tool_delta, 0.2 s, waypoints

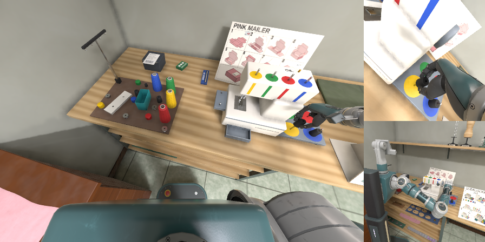R 518 459 270, 0 100 0, 0 0 100, 21, tips 15 27 124, 24 63 125, 7 63 125, -10 43 56, -22 41 51. Base. Head 0 59. Camera 542, 0 86 52, 100 0 0

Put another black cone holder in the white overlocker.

R500500506500500500485t500510497i499496499m500496498r500500500l501500500
